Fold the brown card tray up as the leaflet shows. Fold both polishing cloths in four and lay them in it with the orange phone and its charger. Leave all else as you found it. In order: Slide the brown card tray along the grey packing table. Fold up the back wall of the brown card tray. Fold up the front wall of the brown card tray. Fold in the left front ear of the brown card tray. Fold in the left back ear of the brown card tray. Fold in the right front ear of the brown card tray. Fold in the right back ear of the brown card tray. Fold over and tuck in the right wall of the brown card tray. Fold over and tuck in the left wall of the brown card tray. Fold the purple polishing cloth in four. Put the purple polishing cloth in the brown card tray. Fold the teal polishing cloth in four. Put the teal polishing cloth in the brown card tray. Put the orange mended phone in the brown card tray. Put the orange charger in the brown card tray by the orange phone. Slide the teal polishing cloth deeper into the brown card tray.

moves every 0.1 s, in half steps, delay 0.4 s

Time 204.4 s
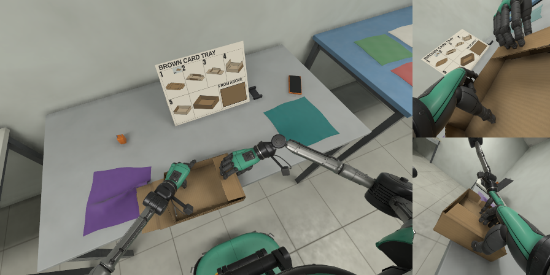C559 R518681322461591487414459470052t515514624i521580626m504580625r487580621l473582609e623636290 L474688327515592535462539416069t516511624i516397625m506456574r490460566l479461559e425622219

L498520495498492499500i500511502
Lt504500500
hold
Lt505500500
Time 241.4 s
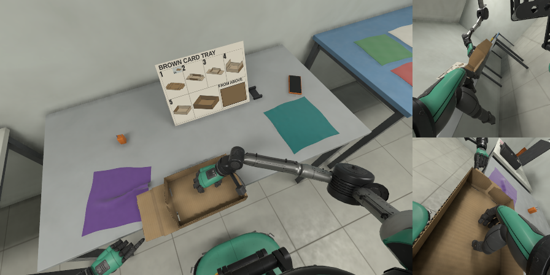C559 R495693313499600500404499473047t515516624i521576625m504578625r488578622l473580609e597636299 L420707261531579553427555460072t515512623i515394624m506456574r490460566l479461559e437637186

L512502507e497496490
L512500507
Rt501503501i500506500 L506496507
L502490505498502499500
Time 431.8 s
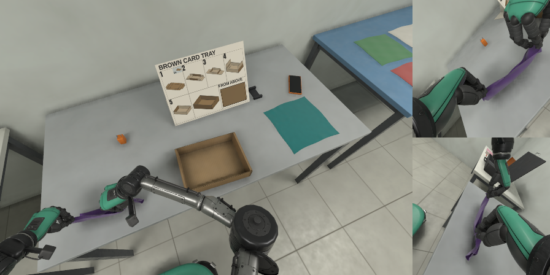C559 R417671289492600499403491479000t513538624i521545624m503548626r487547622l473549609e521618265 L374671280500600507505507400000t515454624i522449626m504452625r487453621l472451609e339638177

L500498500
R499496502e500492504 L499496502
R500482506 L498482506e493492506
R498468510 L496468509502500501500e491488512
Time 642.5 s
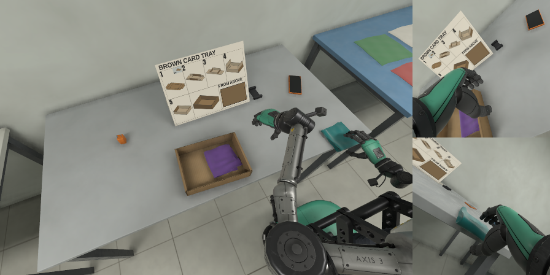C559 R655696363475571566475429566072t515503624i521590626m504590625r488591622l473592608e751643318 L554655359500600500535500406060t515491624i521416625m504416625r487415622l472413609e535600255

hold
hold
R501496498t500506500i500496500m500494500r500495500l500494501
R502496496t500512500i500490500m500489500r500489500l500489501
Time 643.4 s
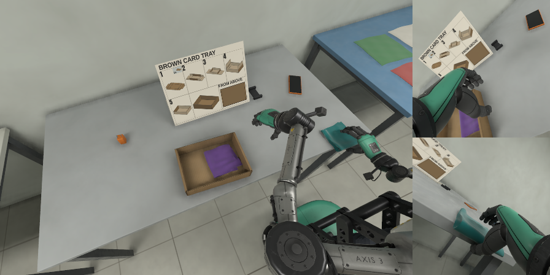C559 R653695367475571566475429566058t515511624i521583626m504583625r488584622l473583611e750643319 L554655359500600500535500406060t515491624i521416625m504416625r487415622l472413609e535600255

Rt500499500i500499500m500499500r500498500l500498500
R502496496t500506500i500494500m500495500r500492500l500493500
R502498494t500509500i500489500m500489500r500495500l500494500
R503498493t500503500i500498500m500499500r500497500l500497500
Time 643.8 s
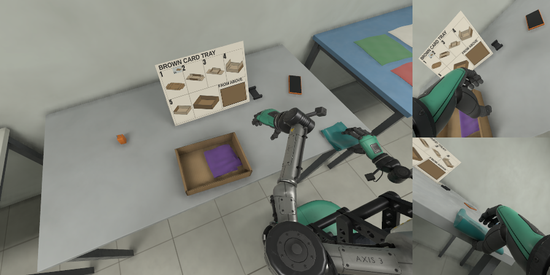C559 R654694365475571566475429566047t515518624i521579625m504579625r488579622l472581609e751643319 L554655359500600500535500406060t515491624i521416625m504416625r487415622l472413609e535600255

R500498494t501511498i500494499m500497499r500496500l500496500
R500498494t500502500i500496500m500497500r500495500l500496500
R502500494t500502500m500496500l500496500
R502500494t499499501m500496500
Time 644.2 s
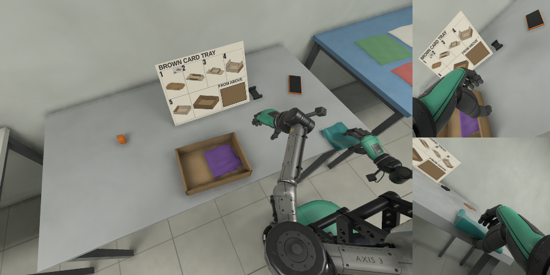C559 R654694364475571566475429566032t515524624i521570626m504571625r488572622l472574609e751643319 L554655359500600500535500406060t515491624i521416625m504416625r487415622l472413609e535600255

R502498494t500501500i500498500m499500500r500496500l500495500
R502500494t500509498i500495498m500498499r500496500
R502502494t500503500i500494500m500496500r500495500l500496500
Rt500502500r500494500l500495500
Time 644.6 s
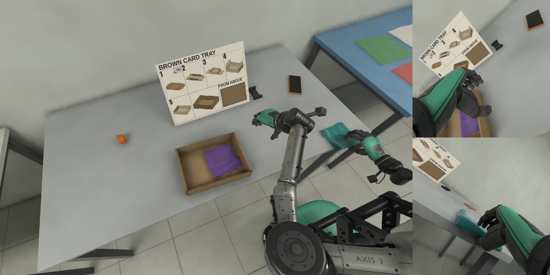C559 R655693363475571566475429566026t516527624i521567626m504569625r488567622l472570609e752643318 L554655359500600500535500406060t515491624i521416625m504416625r487415622l472413609e535600255

R502502496t500500501m500497501r500494500l500495500
R502504494t500502501i500495500m500496501r500494500l500494500
R502504494i500494500m500495501r500494500l500494500
R502502496t500504500i500494500m500495500r500494500l500494500
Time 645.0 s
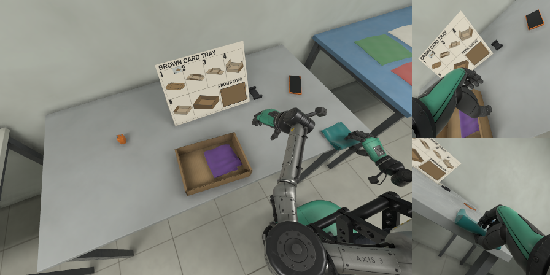C559 R655694362475571566475429566017t515532623i521562625m504566625r488562622l472565609e752643318 L554655359500600500535500406060t515491624i521416625m504416625r487415622l472413609e535600255

R502502496t500505500i500494500m500494500r500494500l501494500
R502502494t500505500i500494500m500494500r500494499l501494500
R502502494t500505500i500493499m500494500r500495499l500494500
R501502498t500507499i500493498m500494499
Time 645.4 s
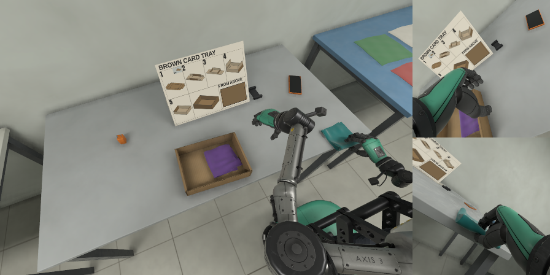C559 R655694361475571566475429566011t515533625i521556626m504561626r488555622l472558609e752643317 L554655359500600500535500406060t515491624i521416625m504416625r487415622l472413609e535600255

R500502500t500509499i500495499m500493499r500498500
Rt500504499
Rm500493499
Rt501516495i499492497m500496497
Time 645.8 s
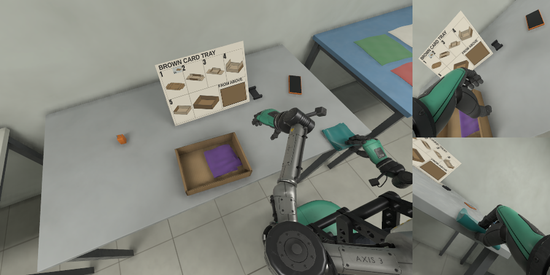C559 R656695360475571566475429566004t515535626i521553626m504554626r487548622l472550610e752643317 L554655359500600500535500406060t515491624i521416625m504416625r487415622l472413609e535600255

Rt502525492i498488496m501495497
Rt502531489i498486494m501494496
hold
hold
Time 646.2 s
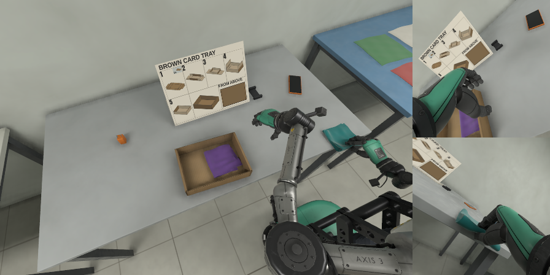C559 R655694360475570566475429566003t515534626i521550626m504551627r487547622l472549609e752643317 L554655359500600500535500406060t515491624i521416625m504416625r487415622l472413609e535600255

Rt503527489i500483493
R499500502
R497490507498498499500e502492512
R495480511496498498500e505490515
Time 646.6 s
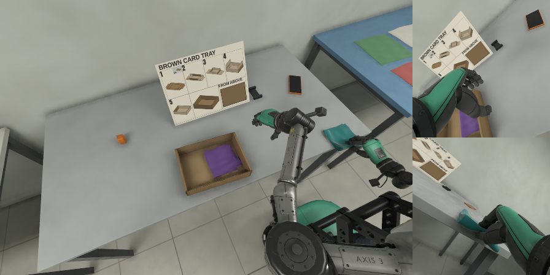C559 R656694360475570566475429566000t514537626i520553626m504552626r487547622l472549609e752643317 L554655359500600500535500406060t515491624i521416625m504416625r487415622l472413609e535600255

R495476513496500498500e505490513
R495474513496500498500
R495472513496500498500
R495474511496500498500
R495474511496500498500
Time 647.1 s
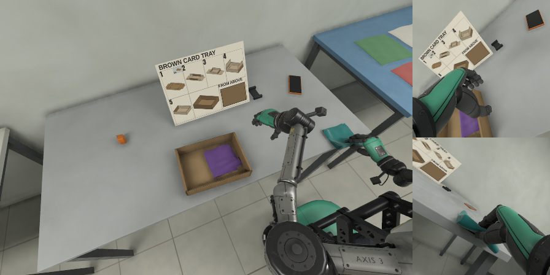C559 R655692362475572565474431567000t515538626i521552626m504552626r487547622l472549609e753642319 L554656359500600500535500406060t515491624i521416625m504416625r487415622l472413609e535600255

R496470516494500498500 L497500497
R494466519491500496500 L492498488500498500500
R491460522487500495500 L486496481
R490458524485500494500 L484496476
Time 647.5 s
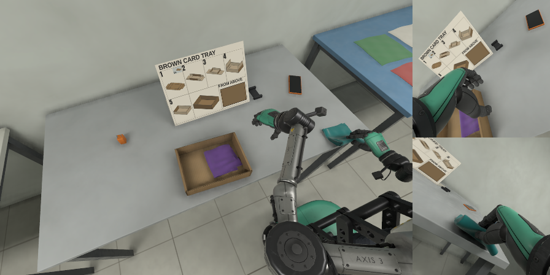C559 R654686364476574563474433569000t515538626i521552626m504552626r487547622l472549609e754640321 L554655359500600500535500406060t515491624i521416625m504416625r487415622l472413609e535600255

R491458522483500493500 L482496475
R491458522483500493500 L481496477
R490456524483500493500 L483496478
R490458524483500493500 L483498478
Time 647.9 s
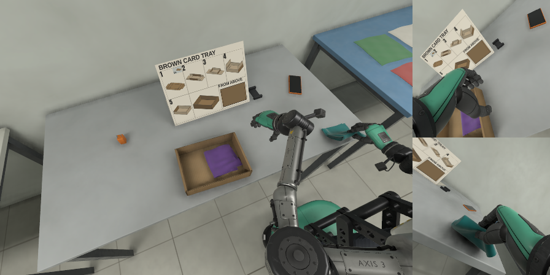C559 R652679369478580557472439574000t515538626i521552626m504552626r487547622l472549609e754637324 L551655356500600500536500407060t515491624i521416625m504416625r487415622l472413609e534599252

R491458522485502494500e490486530 L481496477500498500500
R492460519485500494500e488486530 L480496475
R496458516485500494500e489488526 L480496475
R497462514483500495500e488490523 L480498475
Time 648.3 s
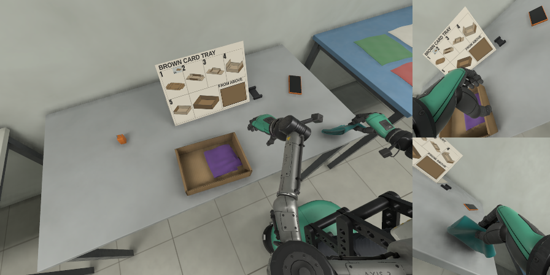C559 R651670374483587545469451582000t515538626i521552626m504552626r487547622l472549609e753635329 L547654351500600500536500407060t515491624i521416625m504416625r487415622l472413609e534597246

R496460516484500496500e486488524 L480494475
R494460515485500494500 L480494475
R495464511487498495500 L482496475
R498476506491490496500 L488498482
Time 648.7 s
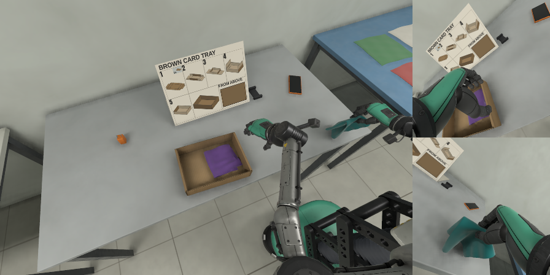C559 R650663376486592537467460586000t515538626i521552626m504552626r487547622l472549609e751633334 L543654346499600500537501407060t515491624i521416625m504416625r487415622l472413609e535594240

R500486504497482497500 L492498488
R501490503499476497500 L495498491
R501490503498476499500 L495498491
R500490500498476499500 L495498491
